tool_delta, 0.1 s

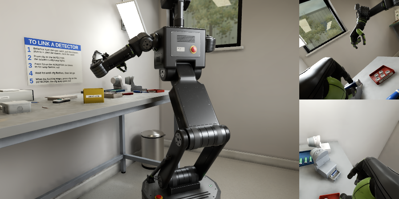R 78 -72 1711, -46 88 -12, -30 -3 95, 23, tips 15 21 124, 15 73 125, 6 43 75, -10 40 67, -22 39 59. L -195 -40 1631, 52 83 20, -68 54 -50, 1, tips 16 -36 124, 16 -59 125, 7 -45 63, -10 -42 56, -22 -42 51. Base. Camera 988, 0 12 99, 100 1 0

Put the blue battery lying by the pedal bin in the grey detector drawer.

R552502534498511505500t500500500i500500500m500500500r500500500l500500500 L499492515523509515499t501484494i502516494m500500500r500500500l501501500 B500500500
